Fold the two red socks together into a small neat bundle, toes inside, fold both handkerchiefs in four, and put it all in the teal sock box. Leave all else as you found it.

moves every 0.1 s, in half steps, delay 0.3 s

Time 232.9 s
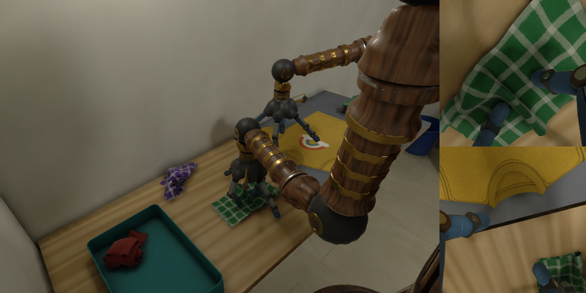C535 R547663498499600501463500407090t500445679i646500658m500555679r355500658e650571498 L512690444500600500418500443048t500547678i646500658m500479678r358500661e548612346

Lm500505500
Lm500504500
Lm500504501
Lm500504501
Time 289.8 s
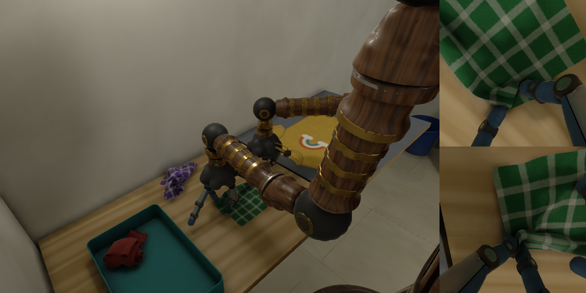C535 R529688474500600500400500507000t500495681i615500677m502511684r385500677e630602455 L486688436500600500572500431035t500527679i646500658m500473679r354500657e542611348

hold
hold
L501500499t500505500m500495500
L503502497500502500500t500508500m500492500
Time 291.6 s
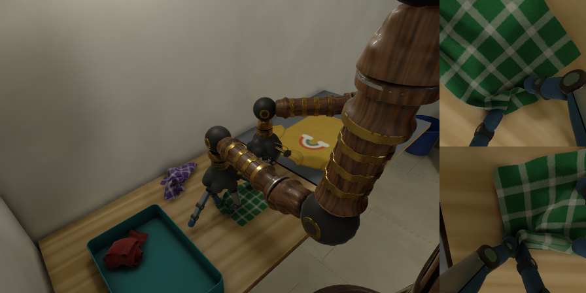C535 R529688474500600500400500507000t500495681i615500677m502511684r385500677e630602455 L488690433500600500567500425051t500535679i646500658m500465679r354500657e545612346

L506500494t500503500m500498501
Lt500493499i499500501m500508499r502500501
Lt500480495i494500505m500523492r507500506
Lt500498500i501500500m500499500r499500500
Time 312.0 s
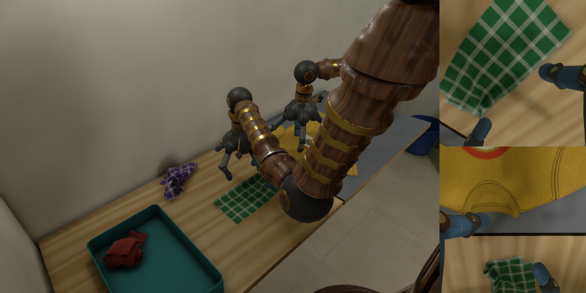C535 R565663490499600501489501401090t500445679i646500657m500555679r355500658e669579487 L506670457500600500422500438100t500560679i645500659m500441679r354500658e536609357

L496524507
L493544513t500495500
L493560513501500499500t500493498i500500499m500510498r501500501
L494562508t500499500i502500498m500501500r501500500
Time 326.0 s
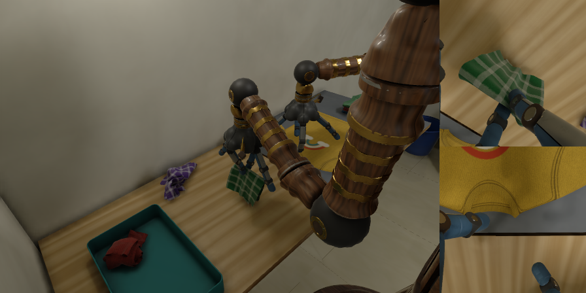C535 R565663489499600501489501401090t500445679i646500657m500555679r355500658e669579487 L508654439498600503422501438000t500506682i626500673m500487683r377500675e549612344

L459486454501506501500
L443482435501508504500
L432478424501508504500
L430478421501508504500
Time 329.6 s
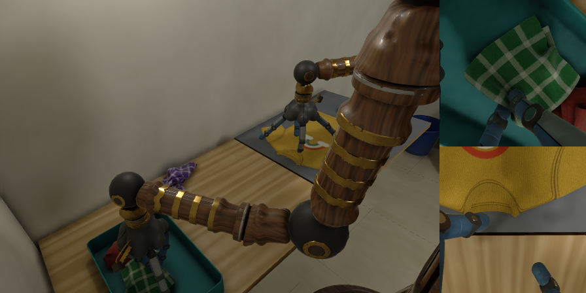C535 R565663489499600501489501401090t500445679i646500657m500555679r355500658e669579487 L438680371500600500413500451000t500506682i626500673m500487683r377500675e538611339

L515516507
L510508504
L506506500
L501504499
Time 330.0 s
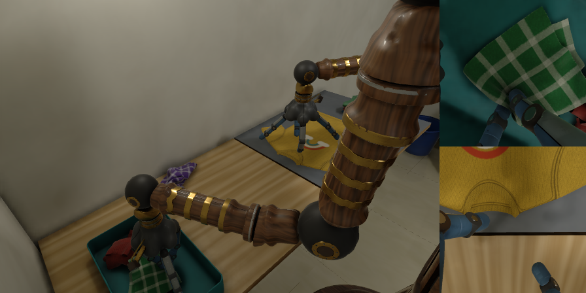C535 R565663489499600501489501401090t500445679i646500657m500555679r355500658e669579487 L444686375500600500413500451000t500506682i626500673m500487683r377500675e542612338

Lm501553455
hold
hold
Li504500497m501552456r494500497
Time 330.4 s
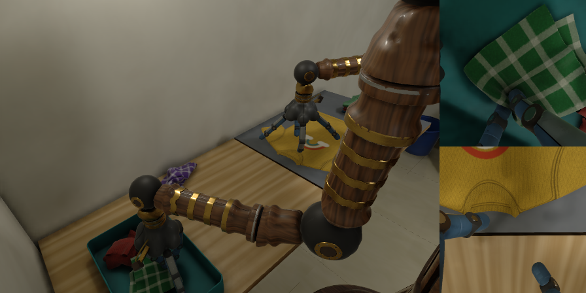C535 R565663489499600501489501401090t500445679i646500657m500555679r355500658e669579487 L445687376499600500413499451000t500506682i626500673m499487683r377500675e543612338

Lt500477486i505500496m501539469
Lt500497493i514500490m501511488r489500492
Lt500517498i514500490m501489497r485500489
Lt500522498i519500485m501488497
Lt500524500i511500491m500485500r488500490
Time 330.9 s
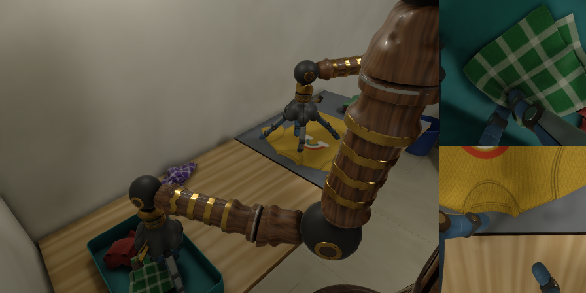C535 R565663489499600501489501401090t500445679i646500657m500555679r355500658e669579487 L445687376499600500413499451000t500506682i626500673m499486683r373500672e542612338

Lt500509499i505500495m500493500
Lt500500499i502500498
Lt500497500
hold
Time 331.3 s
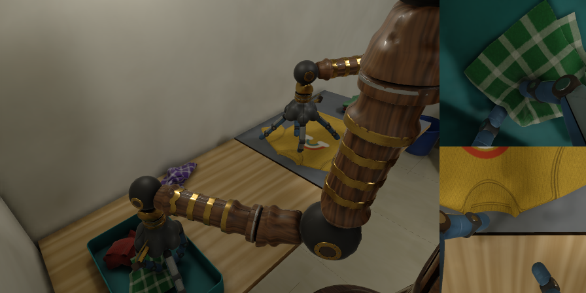C535 R565663489499600501489501401090t500445679i646500657m500555679r355500658e669579487 L445687376500600500413500451034t500529679i645500659m500475678r357500660e542612338

L500496497t500499501
hold
L499494499
L499486499
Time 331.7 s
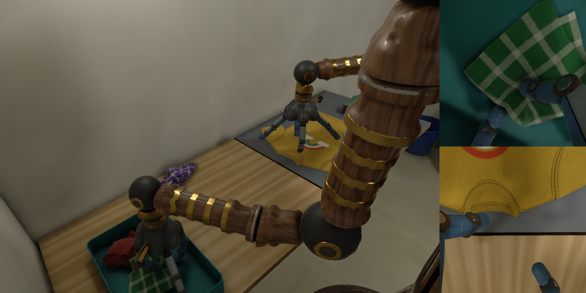C535 R565663489499600501489501401090t500445679i646500657m500555679r355500658e669579487 L445687376500600500413500451033t500526679i646500657m500474678r354500658e542612338

L500474497
L499458496
L499442493
L497434486
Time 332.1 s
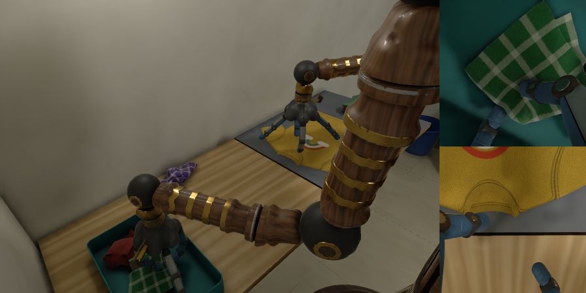C535 R565663489499600501489501401090t500445679i646500657m500555679r355500658e669579487 L444685376500600500413500451033t500526679i646500657m500474678r354500658e542612338

L496434479501500501500
L494436470501500504500
L494442467501500504500
L495458472
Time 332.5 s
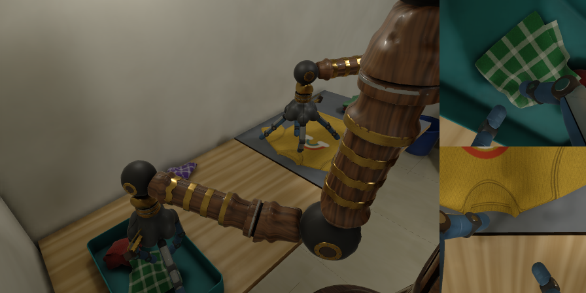C535 R565663489499600501489501401090t500445679i646500657m500555679r355500658e669579487 L444672374499600500413499451033t500526679i646500657m500474678r354500658e542612338

L498474480500500500500
L499488490
L500496497
hold
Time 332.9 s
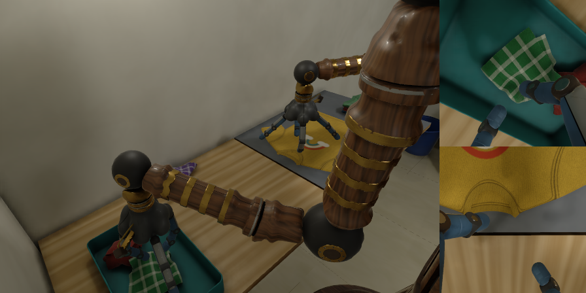C535 R565663489499600501489501401090t500445679i646500657m500555679r355500658e669579487 L442662368496600501413497451033t500526679i646500657m500474678r354500658e543612337

hold
hold
hold
hold
L501498501
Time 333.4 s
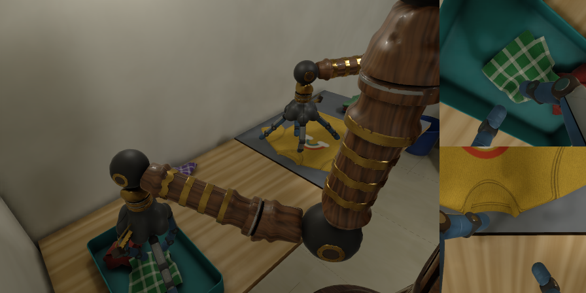C535 R565663489499600501489501401090t500445679i646500657m500555679r355500658e669579487 L442661367496600501413497451033t500526679i646500657m500474678r354500658e543612337

hold
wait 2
L504500513500496500500t500506500m500494501
L506504533500490500500t500512500m500489501
L509506564500480500500t500516499m500484500
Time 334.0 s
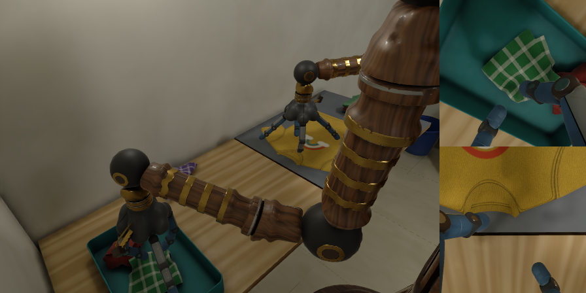C535 R565663489499600501489501401090t500445679i646500657m500555679r355500658e669579487 L442661368496600501413497451033t500526679i646500657m500474678r354500658e542612338

L512508588501474499500t500516500m500484500
L515510605501470499500t500510500
L516510612501468499500
L516510615501468499500
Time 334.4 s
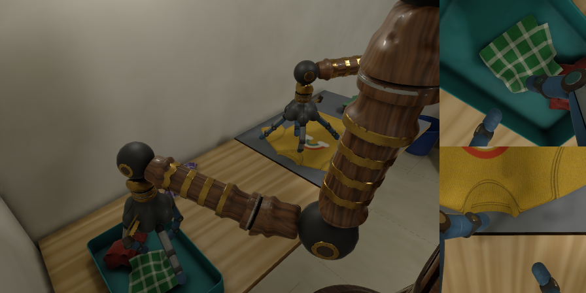C535 R565663489499600501489501401090t500445679i646500657m500555679r355500658e669579487 L443662378497600501419498442059t500540679i646500657m500462679r354500658e541612339

L516510612501466499500
L515510611503466500500
L516510612503468500500
L516510612501468499500
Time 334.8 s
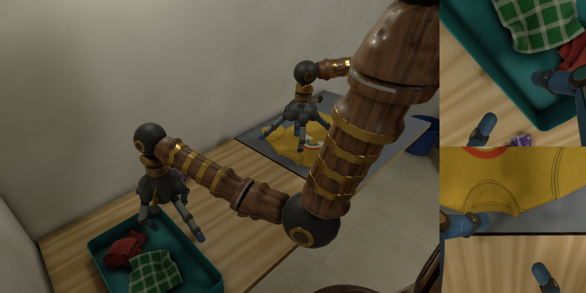C535 R565663489499600501489501401090t500445679i646500657m500555679r355500658e669579487 L447665403498600500435498424074t500547679i646500657m500453679r354500658e535611344

L516510612501468499500
L516510612504468499500
L515508611504466499500
L513508606503468500500
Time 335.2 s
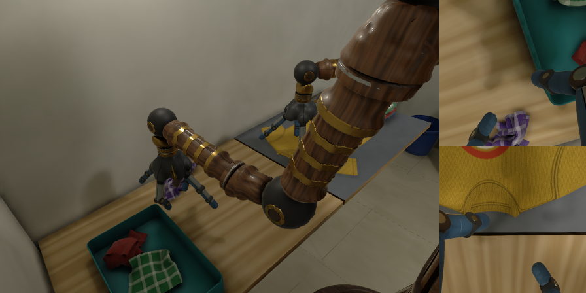C535 R565663489499600501489501401090t500445679i646500657m500555679r355500658e669579487 L450667428499600499457498410075t500547679i646500657m500453679r354500658e526607353

L512508599503472500500
L510506571503480500500
L505500543503486500500
L502500517
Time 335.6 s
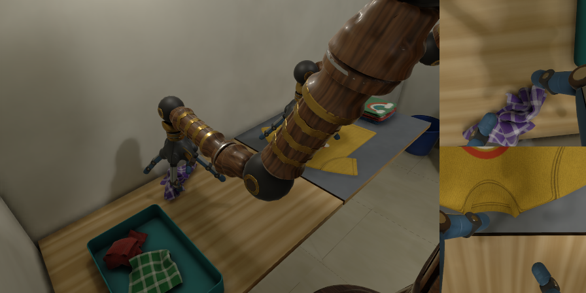C535 R565663489499600501489501401090t500445679i646500657m500555679r355500658e669579487 L453670452499600499480499402075t500547679i646500657m500453679r354500658e518601367

hold
L502500496501500499500
hold
hold
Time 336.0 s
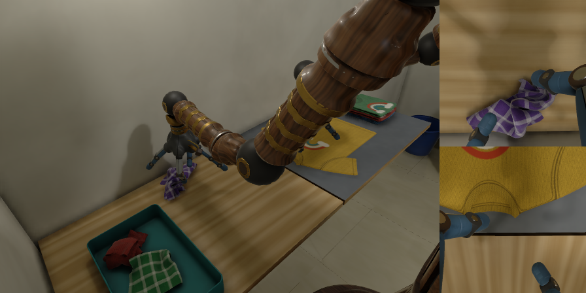C535 R565663489499600501489501401090t500445679i646500657m500555679r355500658e669579487 L454671461499600499489499401075t500547679i646500657m500453679r354500658e515597375

L500500497500498500500t500497500m500503500
L497502497500494500500t500491500m500509500
L496506496500488500500t500488500m500512500
L496508496500484500500t500488500m500513500
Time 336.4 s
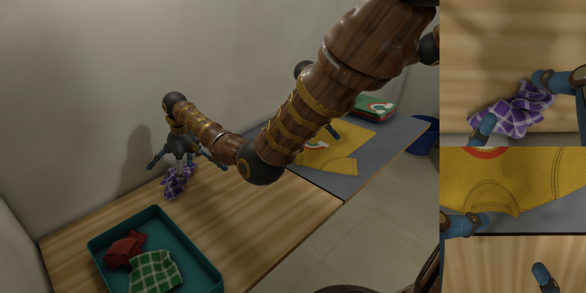C535 R565663489499600501489501401090t500445679i646500657m500555679r355500658e669579487 L454671461500600500489500401074t500547679i646500657m500453679r354500658e515597375

L496510496501480501500t500488500m500513500
L494510497501478501500t500488500m500513500
L493512496500478500500t500493499m500507499
L493512496500480500500t500491496i497500503m500514494r503500502
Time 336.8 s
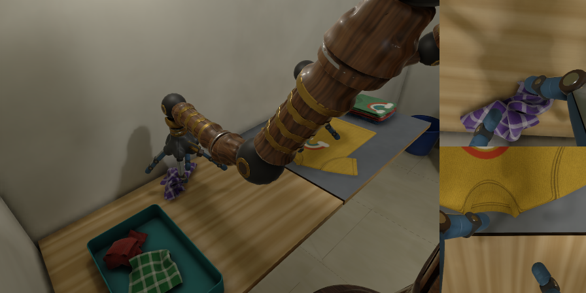C535 R565663489499600501489501401090t500445679i646500657m500555679r355500658e669579487 L453672460500600500499500400048t500533679i646500657m500466679r354500658e514597375

L496512496501480499500t500498500i499500500m500503500r499500500
L494510497501478499500t500496498i499500501m500507497r500500501
L494510497500478500500t500487493i497500502m500519489r504500503
L494510497501480501500t500499501i503500497m500500501r501500500
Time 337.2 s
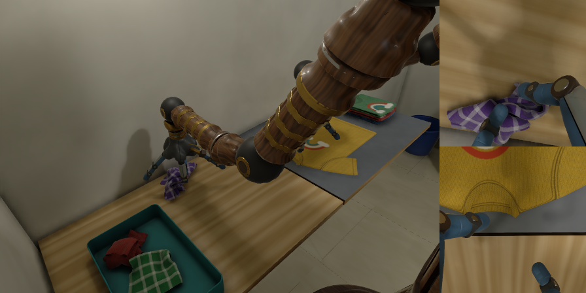C535 R565663489499600501489501401090t500445679i646500657m500555679r355500658e669579487 L452676460500600500515500401022t500521677i645500658m500480677r356500659e514597376

L494510497501480501500t500496498i502500498m500507496r501500500
L496512496500478500500t500508505i506500495m500489507r494500494
L496512496500478500500t500499500i504500496m500502500r494500495
L494510497500480500500t500490495i500500499m500513493r498500498
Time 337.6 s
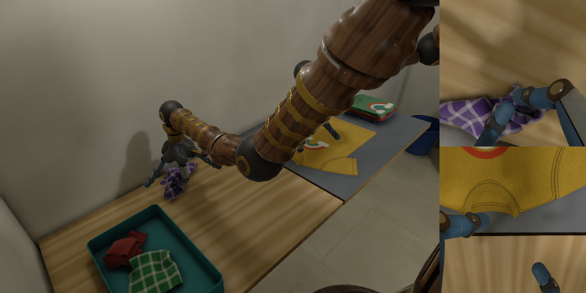C535 R565663489499600501489501401090t500445679i646500657m500555679r355500658e669579487 L451678460500600500531500405008t500516675i640500663m500488674r361500663e514596377

L494512497500484500500t500500501i503500497m500499501r495500495
L496514496501486501500t500506504i503500497m500490505r496500496
L499518496i507500494
L500520497500496500500
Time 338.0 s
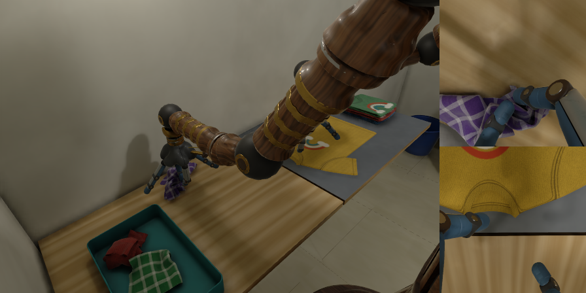C535 R565663489499600501489501401090t500445679i646500657m500555679r355500658e669579487 L449681460500600500546500411000t500511674i639500664m500493672r358500661e514596378

L500520497i503500497
L502520496i504500496
L501516499i504500496
L501514499i503500497
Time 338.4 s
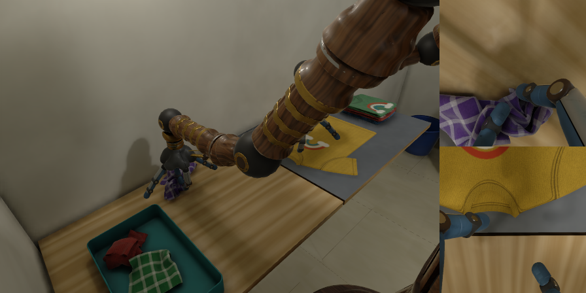C535 R565663489499600501489501401090t500445679i646500657m500555679r355500658e669579487 L449685459500600500551500414020t500520679i643500660m500480678r354500658e513595379

L501510499i503500497
L500504497
L500500497i503500497
Li503500497
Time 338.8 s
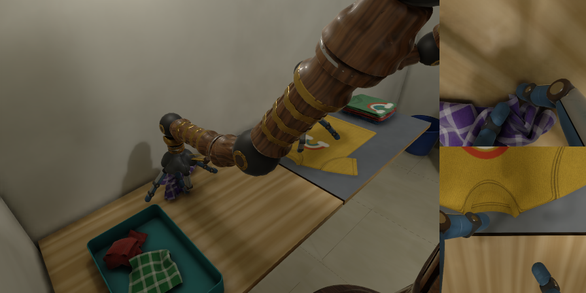C535 R565663489499600501489501401090t500445679i646500657m500555679r355500658e669579487 L449690459500600500551500414021t500520679i641500662m500480679r354500657e513594380

Li503500497
Lt500501500i504500497
Lt500497500i508500493m500502501
L500500497t500495500m500504500
Lt500495500m500504500
L497500497t500495500m500505500
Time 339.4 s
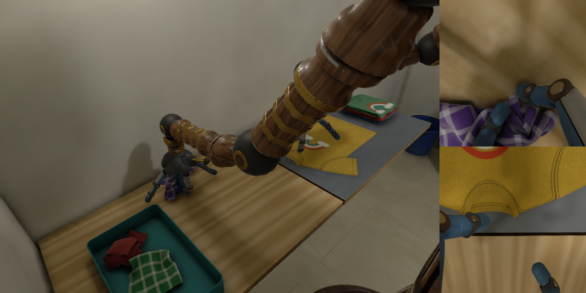C535 R565663489499600501489501401090t500445679i646500657m500555679r355500658e669579487 L449690459500600500551500414020t500520679i639500664m500480678r354500657e513594380

Lt500495500m500504500
L499498499t500495500m500504500
Lt500495500m500504500
Lt500495500m500504500
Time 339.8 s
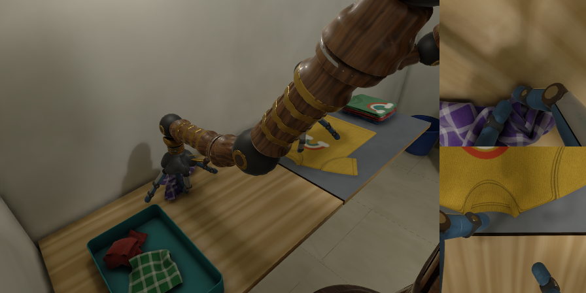C535 R565663489499600501489501401090t500445679i646500657m500555679r355500658e669579487 L449690459500600500551500414008t500513679i642500661m500486679r354500657e513594380

Lt500495500m500505500
L500500497t500494501m500505501
Lt500494500m500506502
Lm499508500
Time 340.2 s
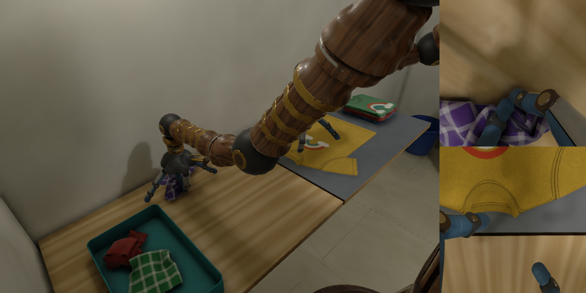C535 R565663489499600501489501401090t500445679i646500657m500555679r355500658e669579487 L448690459500600500551500414000t500507679i642500661m500490679r354500657e512594380

Lt500483491i502500498m499520487r503500503
Lt500469481i498500501m499536472r506500505
Lt500459472i495500504m499548457r508500506
L502504496i493500505m499548459r508500506
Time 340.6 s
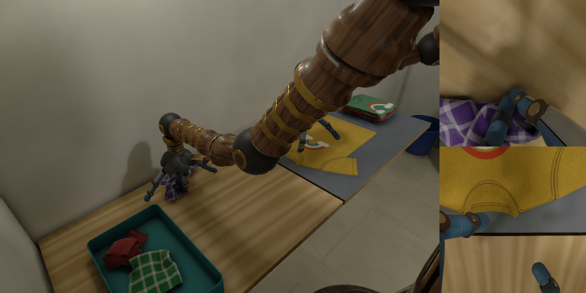C535 R565663489499600501489501401090t500445679i646500657m500555679r355500658e669579487 L448689460500600500551500414000t500508683i642500661m501494682r354500657e512594380

L502502496i495500504r508500506
L502500496i497500502r508500505
L503496494i499500500r508500505
L504490493m499549458r508500505
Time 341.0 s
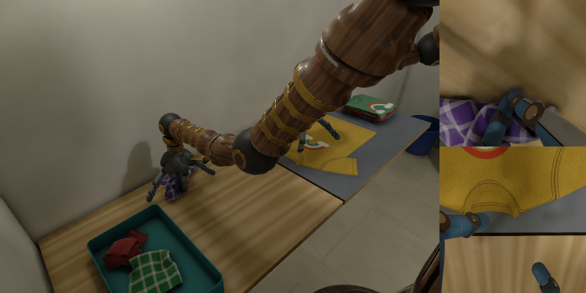C535 R565663489499600501489501401090t500445679i646500657m500555679r355500658e669579487 L448689460500600500551500414000t500505682i632500669m501493681r363500664e512594380

L507476490i501500499r508500505
L512460486r508500505
L519450482r509500504
L522444479r508500504
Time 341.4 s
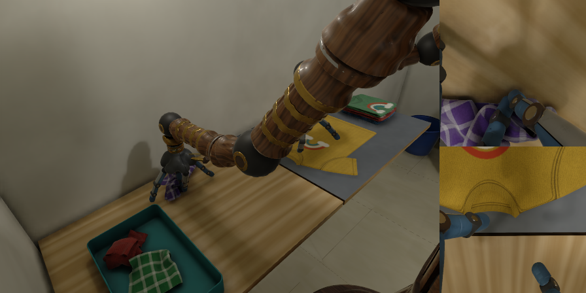C535 R565663489499600501489501401090t500445679i646500657m500555679r355500658e669579487 L449688459500600500551500414000t500505681i625500674m501493682r373500671e513595379

L520450481
L514464486t500499498i510500493m499502497r493500497
L509478492t500501497i515500489r482500490
Lt500501497i517500487m499501497r479500487
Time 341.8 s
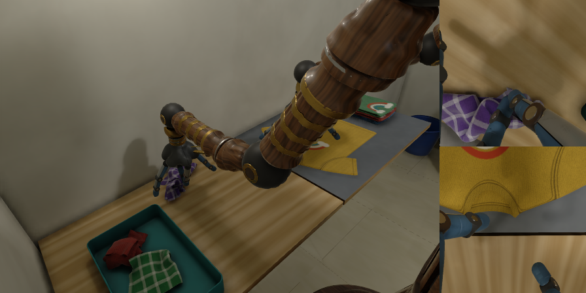C535 R565663489499600501489501401090t500445679i646500657m500555679r355500658e669579487 L453677455500600501551501414000t500505681i624500674m501493682r383500676e518599374

Li516500488r483500488
Lt500491494i509500493m500513492r496500497
Lt500487492i496500503m500519488r508500505
Lt500493496i491500507m500510494r508500506
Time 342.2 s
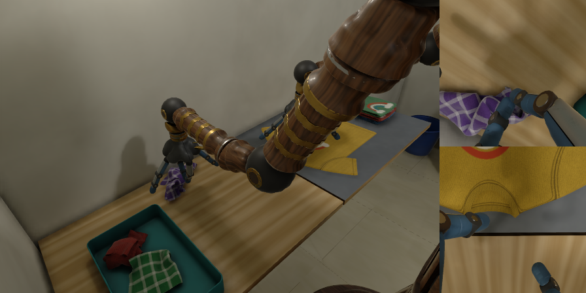C535 R565663489499600501489501401090t500445679i646500657m500555679r355500658e669579487 L454673454500600500551500414000t500508680i633500668m500492680r365500666e519600372

L497502500t500497498m500505497r508500505
L491510503i499500501m500504497r507500504
L484524510t500497498i503500498r504500503
L476540515i504500497r499500500
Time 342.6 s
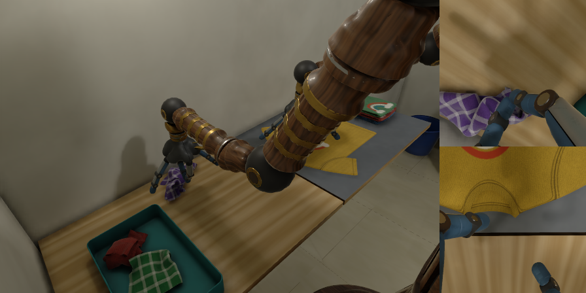C535 R565663489499600501489501401090t500445679i646500657m500555679r355500658e669579487 L454673454500600500551500414000t500507679i633500668m500493679r369500668e519600372

L473548518t500497498i504500497r497500498
L476548515r497500498
L483540511i503500497
L490528504m500504498r498500499
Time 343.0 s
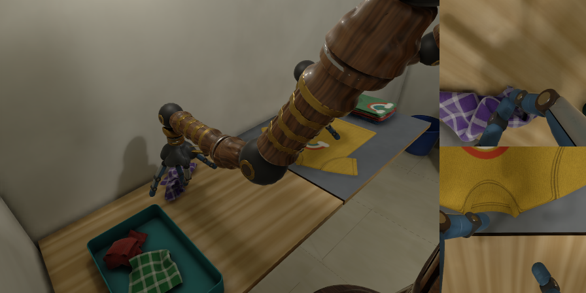C535 R565663489499600501489501401090t500445679i646500657m500555679r355500658e669579487 L450680457500600500551499414000t500508679i634500668m500492679r372500671e516598376

L496518501t500481493i503500497m500522489r498500499
L501512499t500469484i503500497m500538474r501500501
Lt500463477i502500499m500547463r507500504
L507504496t500464475i500500499m499548460r508500505
